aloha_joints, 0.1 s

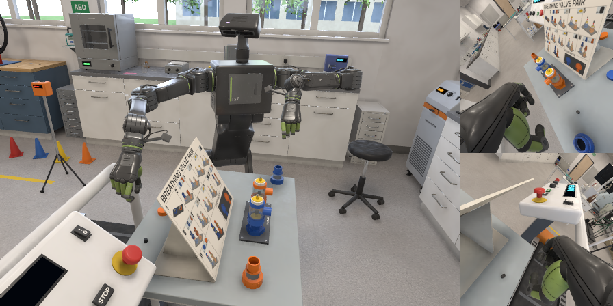R joints 82 51 -80 52 -110 55 -157, 652 -492 174, -1 0 -100, 95 -31 -1, 13, tips 17 27 107, 18 66 108, 6 43 74, -10 40 66, -22 39 59. L joints 100 44 -92 128 66 -71 64, 422 80 242, 0 1 -100, -90 43 1, 27, tips 16 -18 106, 17 -76 107, 6 -44 74, -10 -40 66, -22 -39 60. Torso joints 460. Base. Camera 1459 -390 692, -88 21 -43, 22 98 3
[1.743, 0.772, -1.608, 2.231, 1.147, -1.247, 1.111, 0.28, 0.016, -0.018, 0.106, 0.017, -0.076, 0.107, 0.006, -0.044, 0.074, -0.010, -0.040, 0.066, -0.022, -0.039, 0.060, 1.438, 0.892, -1.399, 0.903, -1.913, 0.969, -2.746, 0.13, 0.017, 0.027, 0.107, 0.018, 0.066, 0.108, 0.006, 0.043, 0.074, -0.010, 0.040, 0.066, -0.022, 0.039, 0.059, 0.460, 0.000, 0.000, 0.000]

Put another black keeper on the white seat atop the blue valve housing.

[1.742, 0.772, -1.608, 2.229, 1.147, -1.247, 1.110, 0.28, 0.016, -0.018, 0.106, 0.017, -0.076, 0.107, 0.006, -0.044, 0.074, -0.010, -0.040, 0.066, -0.021, -0.039, 0.060, 1.339, 0.867, -1.408, 0.861, -1.919, 0.855, -2.731, 0.13, 0.017, 0.027, 0.107, 0.018, 0.066, 0.108, 0.006, 0.044, 0.075, -0.010, 0.040, 0.066, -0.021, 0.039, 0.059, 0.460, 0.000, 0.000, 0.000]
